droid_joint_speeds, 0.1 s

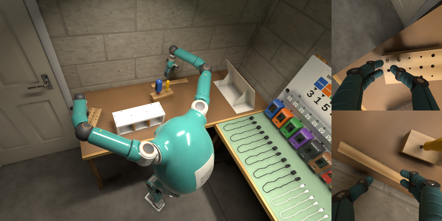R joints 113 86 -90 74 106 -92 -86, 533 -472 159, -1 -1 -100, -12 99 -1, 60, tips 0 -39 145, 12 37 147, -12 38 147. L joints 116 63 -103 72 -73 78 -30, 603 306 77, 1 7 -100, 50 -87 -6, 14, tips 0 16 146, 12 -15 147, -12 -15 147. Torso joints 432. Base. Camera -257 578 1234, 38 -52 -77, -71 -69 12

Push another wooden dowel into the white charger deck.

[0.01, 0.00, -0.29, -0.04, 0.08, 0.25, -1.34, 0.53, 0.000, 0.000, 0.000, 0.000, 0.000, 0.000, 0.000, 0.000, 0.000, 0.00, 0.00, 0.00, 0.00, 0.00, 0.00, 0.00, 0.89, 0.000, 0.000, 0.000, 0.000, 0.000, 0.000, 0.000, 0.000, 0.000, 0.000, 0.000, 0.000, 0.00]
